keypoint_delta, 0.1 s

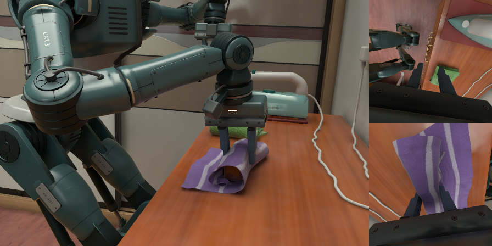R 117 236 704, 16 97 16, -93 10 35, 39. L 89 97 1193, -3 99 -17, 97 -1 -23, 35. Base. Camera 993, 1 24 97, 100 -4 0

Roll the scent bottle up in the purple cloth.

R482504506534481491555500480 L500500500 B500500500
